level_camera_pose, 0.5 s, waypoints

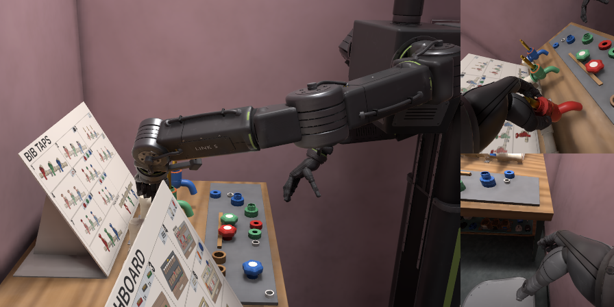R 231 595 1328, 8 84 -53, -88 31 36, 81, tips 13 -10 103, 18 89 104, 3 90 105, -11 90 102, -24 88 86. L -138 451 921, 1 100 -2, 21 -2 -98, 34, tips 16 -16 105, 21 -62 106, 5 -62 105, -8 -36 47, -18 -35 43. Camera 570, 1 33 94, 100 -3 0
R558649582508584447412531536081t500500500i500500500m500500500r500500500l500500500 L466613480501600498521498402034t500500500i500500500m500500500r500500500l500500500

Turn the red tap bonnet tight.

L466612480501600500593499463036t499502500i499499500m500499500r500501500l500500502
